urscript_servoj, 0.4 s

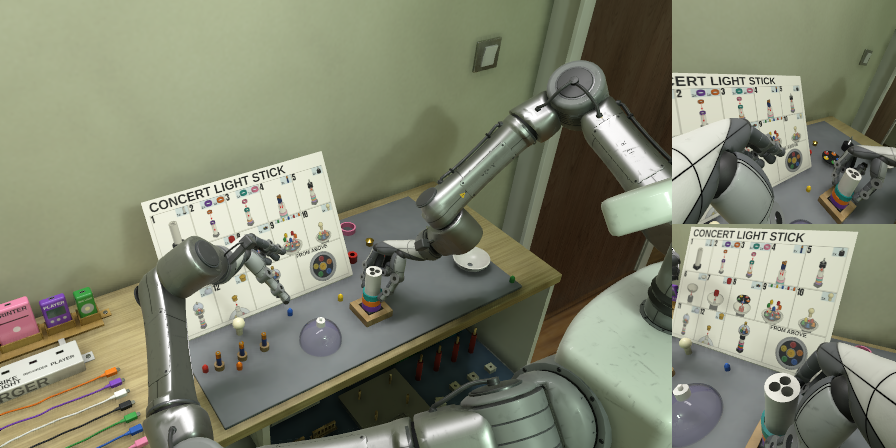R joints 107 42 -117 109 -146 32 -37, 606 -2 78, -1 50 -86, 100 1 -1, 22, tips 14 23 134, 16 75 135, 7 48 68, -12 47 60. L joints 43 61 -28 85 -68 64 -172, 625 215 216, -29 -65 -71, -91 41 -1, 104, tips 9 10 133, 25 -112 135, 6 -113 135, -11 -113 131. Torso joints 642. Base. Camera -137 686 986, 64 -50 -59, -60 -80 3
servoj([1.8694, 0.7261, -2.0454, 1.9086, -2.5524, 0.5505, -0.6480]) # right
rq_move(200) # right
set_thumb([0.014, 0.023, 0.134]) # right
set_index([0.016, 0.075, 0.135]) # right
set_middle([0.007, 0.048, 0.068]) # right
set_ring([-0.012, 0.047, 0.060]) # right
servoj([0.7437, 1.0601, -0.4855, 1.4902, -1.1924, 1.1100, -3.0090]) # left
rq_move(0) # left
set_thumb([0.009, 0.010, 0.133]) # left
set_index([0.025, -0.112, 0.135]) # left
set_middle([0.006, -0.113, 0.135]) # left
set_ring([-0.011, -0.113, 0.131]) # left
set_torso([0.642])
set_base([0.000, 0.000, 0.0000])

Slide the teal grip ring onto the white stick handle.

servoj([1.8656, 0.7264, -2.0430, 1.9091, -2.5561, 0.5540, -0.6472]) # right
rq_move(238) # right
set_thumb([0.013, 0.041, 0.130]) # right
set_index([0.018, 0.058, 0.131]) # right
servoj([0.7441, 1.0599, -0.4858, 1.4894, -1.1923, 1.1107, -3.0090]) # left
set_base([0.000, 0.000, -0.0002])
